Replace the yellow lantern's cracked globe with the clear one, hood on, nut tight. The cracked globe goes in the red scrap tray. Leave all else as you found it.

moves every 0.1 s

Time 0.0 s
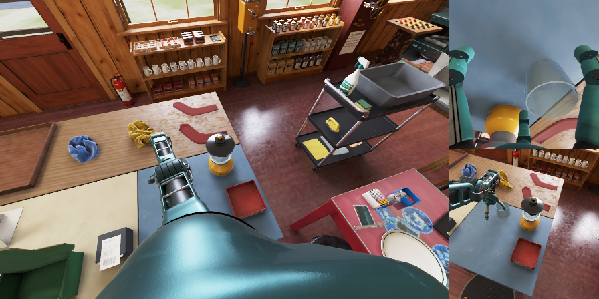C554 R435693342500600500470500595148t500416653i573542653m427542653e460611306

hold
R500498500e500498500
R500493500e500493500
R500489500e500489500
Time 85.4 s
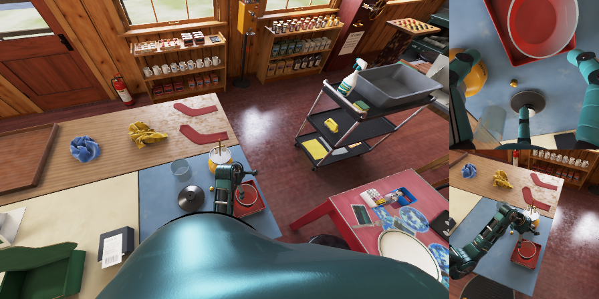C554 R507687333500600500452500412133t500425653i565537652m435537653e495647255

R450501523500485501500
R450501522500485501500
R450501523501486501500
R450502523501487500500
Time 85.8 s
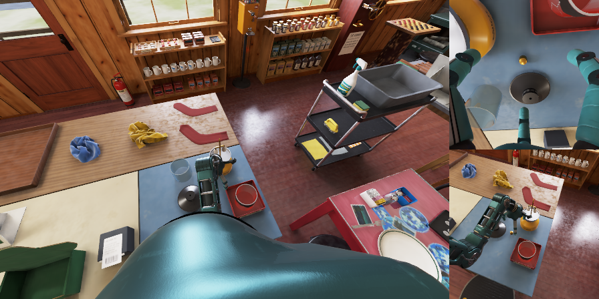C554 R487687342500600500470500404133t500425653i565537652m435537653e491645264

R450502523500488500500
R451502523500488501500
R451503523500488501500
R451503523501489501500
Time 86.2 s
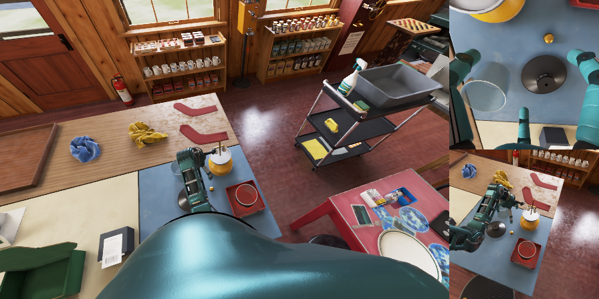C554 R463688354501600499491499400133t500425653i565537652m435537653e483641275

R451503522501490501500
R454503521500491501500
R460503518500492501500
R468502515501494501500
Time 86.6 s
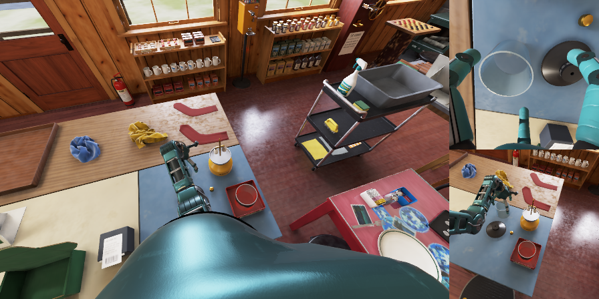C554 R445689362500600499503499400133t500425653i565537652m435537653e474633287

R476502511501495501500
R485501508
R492500504501498500500
hold
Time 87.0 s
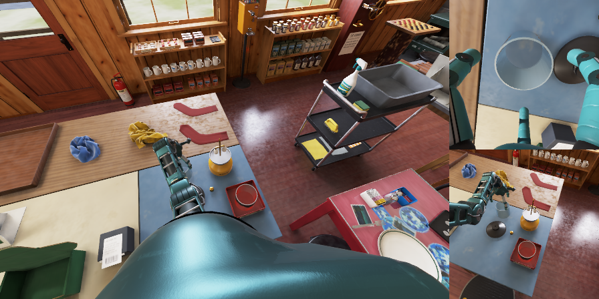C554 R436690367500600500510500401133t500425653i565537652m435537653e469629291

hold
hold
hold
R501507500t500504500i497499500m502499500
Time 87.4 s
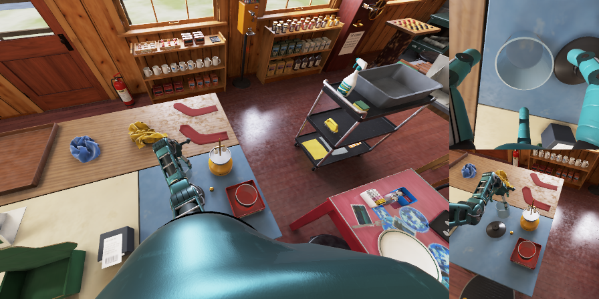C554 R436690367500600500510500401133t500425653i565537652m435537653e469629291

R501514500t500506500i496497500m504498500
R501522499i496497500m504498500
R500527500i496497500m504498500
R500527500t500501500i495497500m504498500
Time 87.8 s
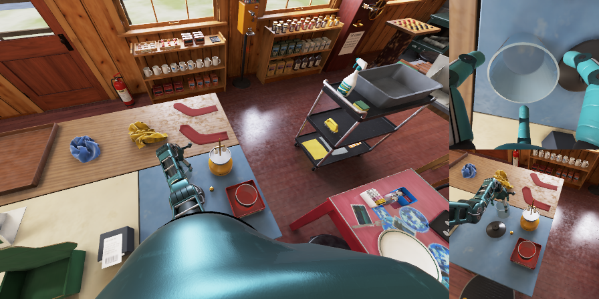C554 R436701366500600500510500401122t500431653i559534652m440535653e469628292

R500523500t500502500i495497500m504498500
R500517499t500503500i495497500m504498500
R500510500t500503500i495497500m504497500
Rt500503500i495497500m504497500
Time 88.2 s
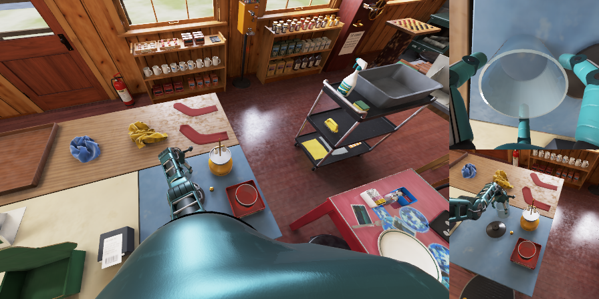C554 R436707366500600500510500401111t500434653i554531652m445532652e467626294

R500501500t500503500i495497500m504497500
Rt500504500i499500500m504497500
R500500500500501500500t500504500m501500500
Rt500504500
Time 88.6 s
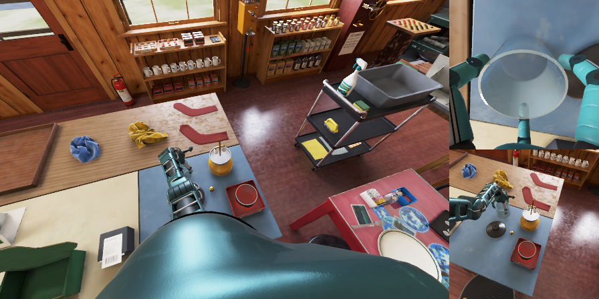C554 R436707366500600500510500400107t500438652i553531652m446531652e467625295

Rt500499500i498499500m502499500
Rt500504500i491495500m509495500
Rt500510500i485491500m515491500
Rt500514500i482489499m518489499
hold
Rt500512500
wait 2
R500493500
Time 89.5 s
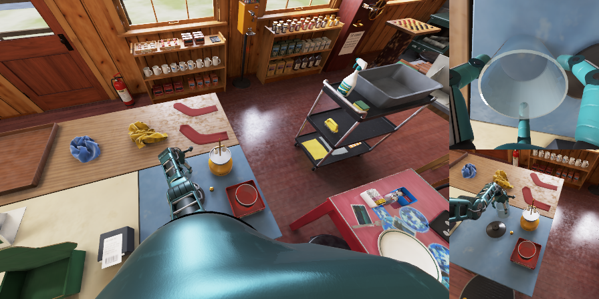C554 R436707366500600500509500400103t500439653i551530652m448530652e467625295

R500483500
R502469501
R506459502
R511451503499502500500
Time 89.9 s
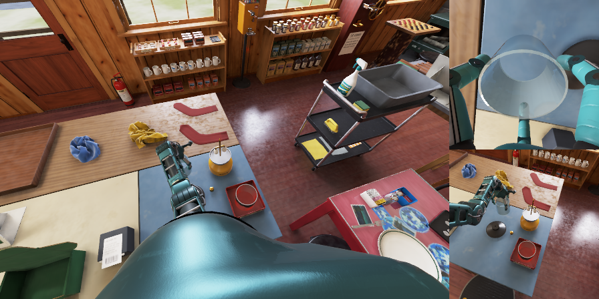C554 R437695367500600501509501400103t500439653i551530652m448530652e470629291

R515448504499504500500
R519448505500504500500
R521449506500504500500
R522449507499505500500
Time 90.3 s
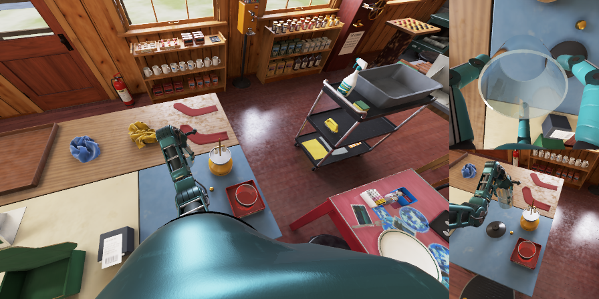C554 R446670369500600501503501400103t500439653i551530652m448530652e473630292

R523449507499506500500
R524449507500505500500
R525450508500505499500
R528452508499506499500
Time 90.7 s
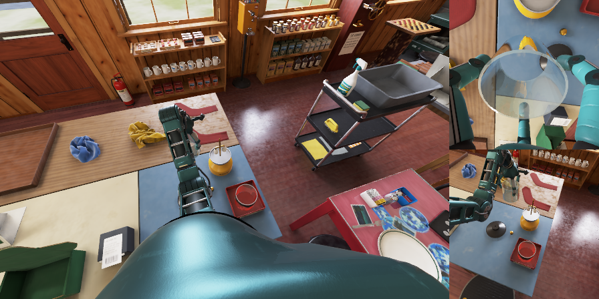C554 R457649372500600500495500400103t500439653i551530652m448530652e475625298

R531454509499507500500
R536460510500508500500
R541466511500509500500
R545476512500510500500
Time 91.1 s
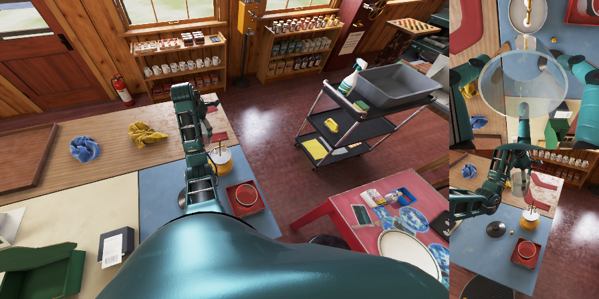C554 R473633376499600500482500402103t500439653i551530652m448530652e480618307

R546486512500511499500
R542494511500510499500
R535498510500507500500
R526500507500505500500
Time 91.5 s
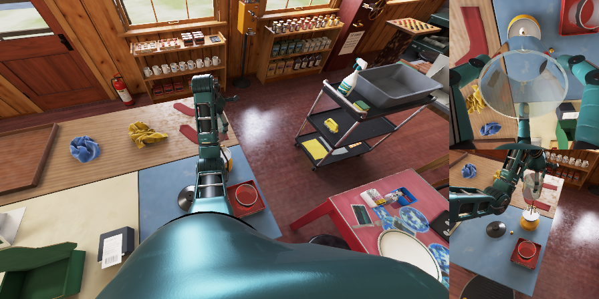C554 R490631380499600500470500405103t500439653i551530652m448530652e488614312

R517499504500504500500
R508499502
hold
hold
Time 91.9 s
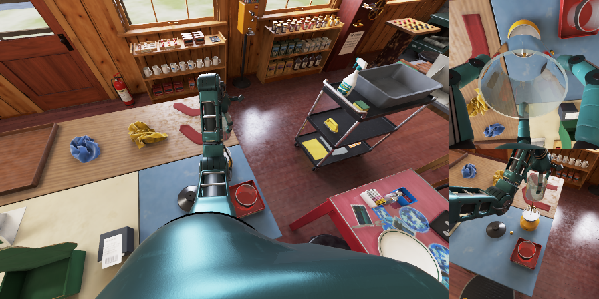C554 R493631381499600500467500406103t500439653i551530652m448530652e491614312

hold
hold
R501508499
R501517499
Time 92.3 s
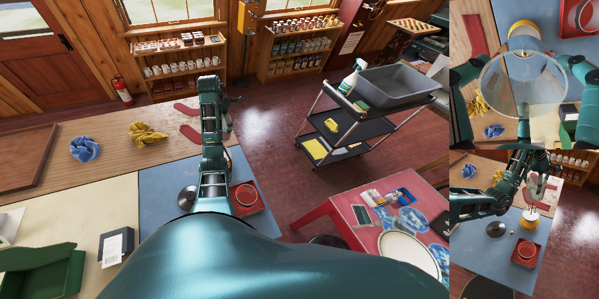C554 R493634381500600500467500406103t500439653i551530652m448530652e491614312

R501527499
R500533499
R500537499
R500536500
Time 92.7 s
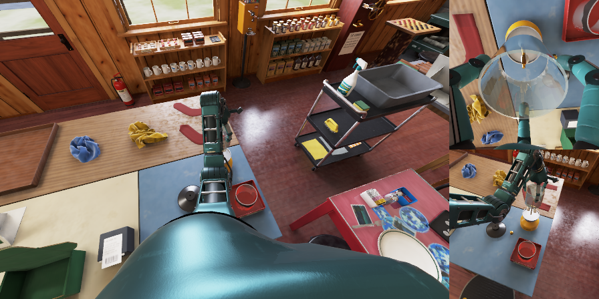C554 R494648381499600500467499406103t500439653i551530652m448530652e491620307

R500537500
R500536499
R500536499
R500535500
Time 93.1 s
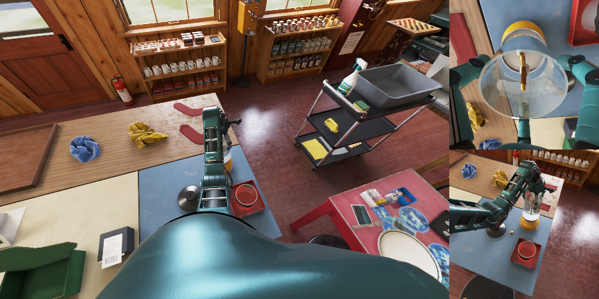C554 R494665381500600499467499406103t500439653i551530652m448530652e491625302

R500531500
R500525499
R500518500
R500513500
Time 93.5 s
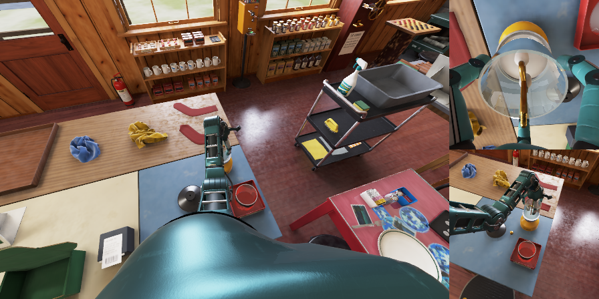C554 R494675381500600500467500406103t500439653i551530652m448530652e492627299

R500509499
R500507499
hold
hold
hold
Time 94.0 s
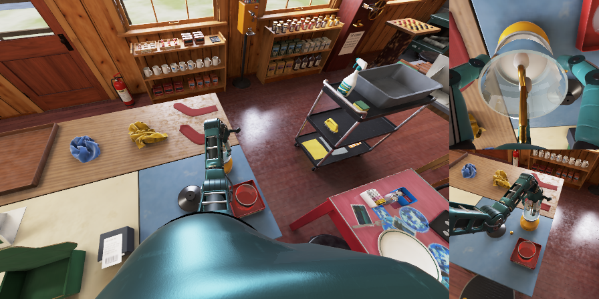C554 R494677381500600500467500406103t500439653i551530652m448530652e492628299

R500501500t500509500i487493500m513492500
R500500500500501500500t500503500i495498500m505497500
Rt500499500i501500500m499500500
R500499500t500499500i501501500m499501500
R500493500t500498500i501501500m499501500
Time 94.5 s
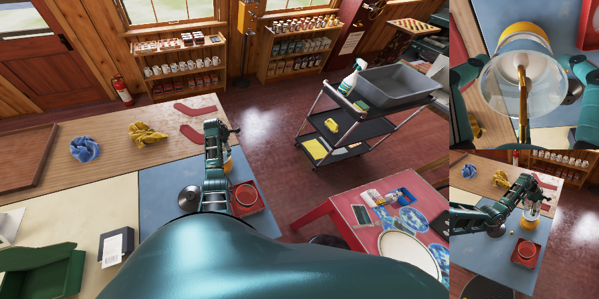C554 R494677381500600500466500406107t500438652i553531652m446531652e491628299

R500485500t500498500i502501500m498501500
R500475500t500495500i505503500m495503500
R500467500t500491500i509505500m492505500
R500460500
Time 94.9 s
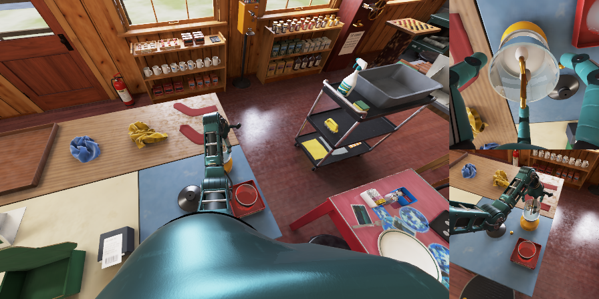C554 R494667381500600500466500406119t500432653i558534652m441534652e491626300

R500458500t500496500
R500465500i501501500
R500475500
R500487500
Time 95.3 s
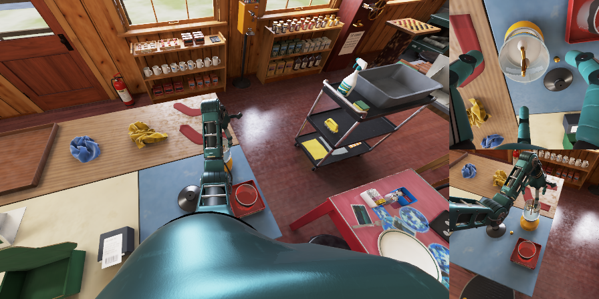C554 R494652381500600500466500406127t500428653i562536652m438536652e491623304

hold
hold
R500500500500499500500
hold
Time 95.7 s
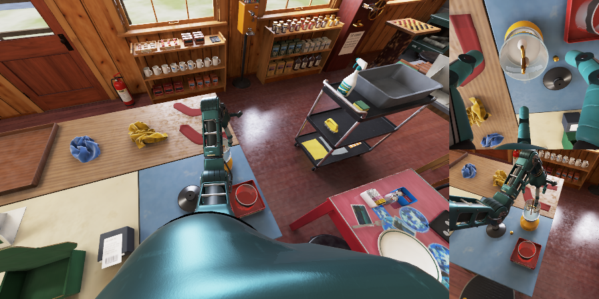C554 R494651381500600500467500406127t500428653i562536652m438536652e491622305

hold
R495500493500499500500t500504500i497498500m503498500
R489500486500498500500t500509500i492495500m508496500
R481499476500495500500t500512500i489494500m511494500
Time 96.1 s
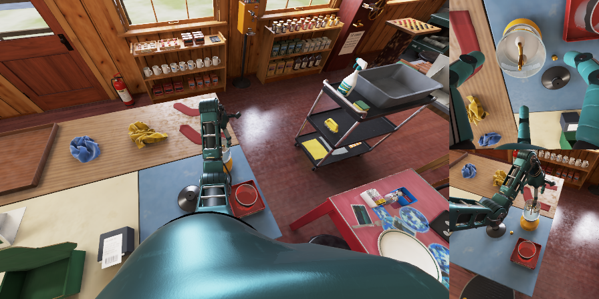C554 R491651378500600500468500405119t500432653i559534652m441534652e490624303

R474499467500493500500i489494500m511494500
R470502461500492500500t500505500i489494500m511494500
R468506458499491500500t500504500i489494500m511494500
R468514459499491500500t500505500i495497500m505497500
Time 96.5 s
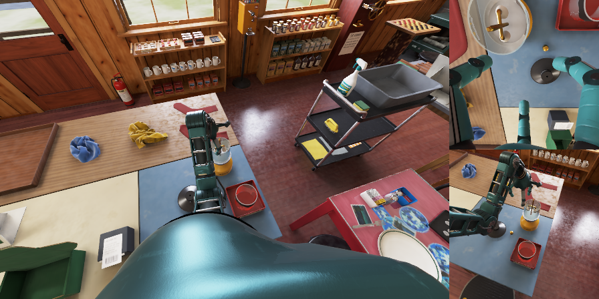C554 R479652363500600501480501402092t500442653i545526652m455526652e486633292

R470523461499491500500t500507500i496497500m504497500
R472530464499491500500t500508500i497498500m503498500
R474534467499491500500t500499500
R476538469499491500500t500503499i491495499m509495499
